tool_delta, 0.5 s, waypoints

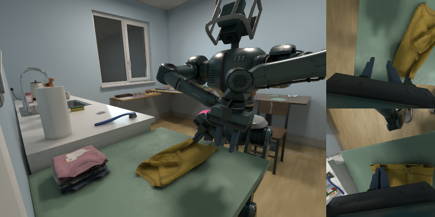R 139 314 685, -41 81 42, 57 59 -58, 2. L 185 237 463, -9 99 10, -69 -14 71, 34. Base. Camera 1182, -1 23 97, 100 5 0

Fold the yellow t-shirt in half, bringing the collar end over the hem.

R503502500500500500510 L500500500500500500500 B500500500
